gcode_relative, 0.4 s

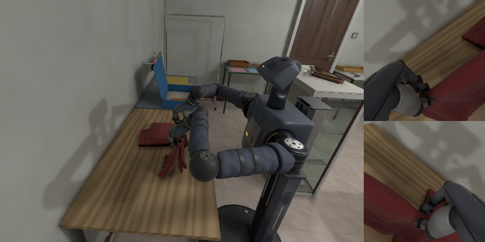R 469 -221 1018, 0 8 -100, 100 3 1, 4, tips 17 31 124, 21 49 125, 7 50 125, -13 48 122, -28 49 109. L 477 -32 1017, -1 -9 -100, -99 11 0, 3, tips 15 -33 125, 21 -51 126, 4 -51 126, -13 -49 122, -27 -49 109. Base. Camera 466 778 1607, -1 -87 -50, -100 -1 4

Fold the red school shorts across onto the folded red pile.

T1 G91 G1 X1.3 Y0.0 Z6.3 A0.0 B-0.5 C0.0 S0.0
T2 G91 G1 X0.4 Y-0.2 Z6.3 A0.0 B-0.5 C0.0 S0.0
